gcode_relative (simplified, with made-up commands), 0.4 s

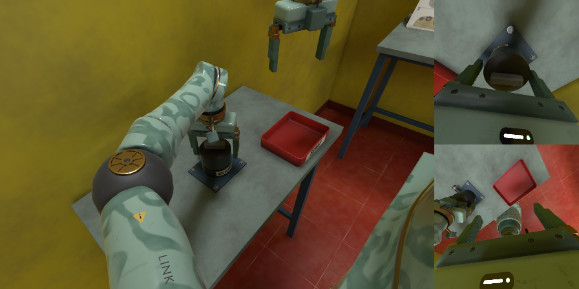R 447 -295 284, -1 0 -100, -41 -91 0, 110. L 534 -100 74, 1 0 -100, 81 59 1, 98. Camera 183 178 551, 55 -44 -71, -69 -72 -8

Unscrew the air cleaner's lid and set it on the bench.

T2 G91 G1 X0.8 Y-0.2 Z0.3 A0.3 B0.5 C-44.3 S97.6
